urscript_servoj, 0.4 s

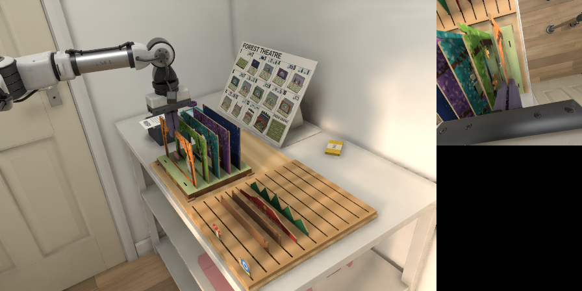R joints -82 95 91 96 -95 -89 76, 679 297 162, -1 -1 -100, -100 -1 1, 2. Torso joints 682. Base. Camera 408 -507 591, 39 77 -50, 86 -50 -9
servoj([-1.4365, 1.6528, 1.5862, 1.6766, -1.6649, -1.5517, 1.3237])
rq_move(250)
set_torso([0.682])
set_base([0.000, 0.000, 0.0000])

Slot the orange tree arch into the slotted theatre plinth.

servoj([-1.4066, 1.6520, 1.5982, 1.6440, -1.6679, -1.5702, 1.3271])
rq_move(225)
